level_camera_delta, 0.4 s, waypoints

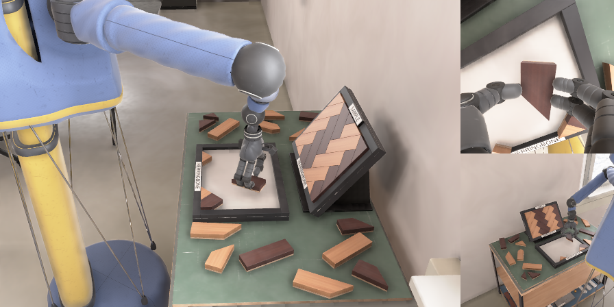R 72 995 1329, 0 100 0, -47 0 -88, 45, tips 0 -35 159, 15 33 160, -15 33 160. Base. Camera 1094, 0 55 83, 100 0 0

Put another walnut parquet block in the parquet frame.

R436505568500425501485t500511496i500491497m500491497
